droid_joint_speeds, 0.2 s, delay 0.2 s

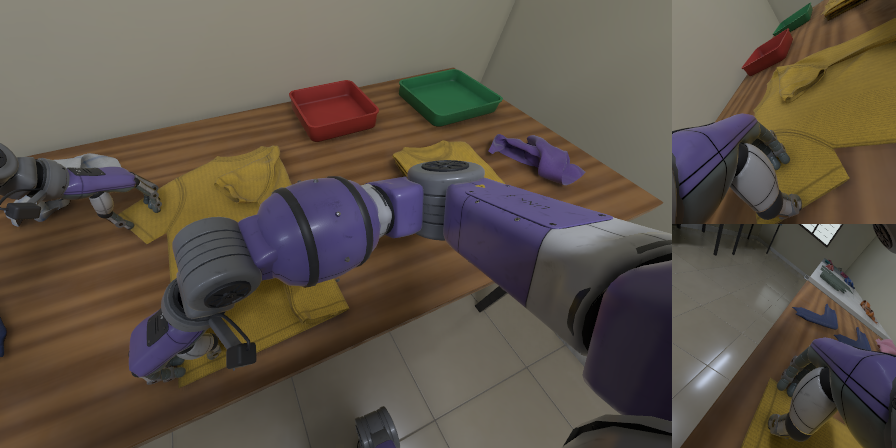R joints 91 17 -84 118 57 -64 8, 317 136 15, 0 0 -100, 0 100 0, 31, tips 15 23 124, 21 69 125, 4 70 125, -13 71 122. L joints 111 42 -92 61 116 -50 -51, 643 214 16, 0 0 -100, -54 84 0, 40, tips 15 -19 124, 21 -74 125, 4 -74 125, -12 -75 121. Torso joints 345. Base. Head -23 53. Camera 177 -29 436, 55 -23 -80, -38 -92 0

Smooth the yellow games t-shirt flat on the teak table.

[0.00, 0.04, 0.00, 0.05, 0.00, -0.01, 0.01, 1.00, 0.017, 0.145, -0.064, -0.005, -0.084, -0.031, 0.002, -0.045, -0.018, 0.000, -0.007, 0.000, 0.01, -0.01, 0.00, 0.01, -0.02, 0.00, 0.03, 1.00, 0.017, -0.148, -0.058, -0.005, 0.087, -0.023, 0.000, 0.049, -0.016, 0.000, 0.005, 0.000, 0.000, 0.000, 0.000, 0.00, 0.00, 0.00]
